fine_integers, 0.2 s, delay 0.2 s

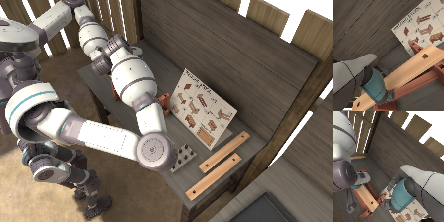R 483 -143 479, 0 0 -100, 91 42 0, 16, tips 21 32 153, 23 84 155, 8 54 93. L 499 14 244, -1 14 -99, -100 -9 -1, 47, tips 21 -25 153, 30 -91 154, 5 -92 154. Base. Camera 52 -949 1323, 37 48 -79, 79 -62 0
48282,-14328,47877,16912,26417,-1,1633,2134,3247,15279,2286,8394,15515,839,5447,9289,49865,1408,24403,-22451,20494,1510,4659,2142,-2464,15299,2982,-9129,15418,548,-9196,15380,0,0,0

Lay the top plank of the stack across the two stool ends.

48272,-14285,47958,16904,26409,28,1636,2126,3269,15262,2272,8363,15510,880,5412,9304,48762,-1076,22965,-21714,21337,1453,3216,2259,-4469,14890,2964,-7784,15145,562,-8466,15197,-9,0,-1
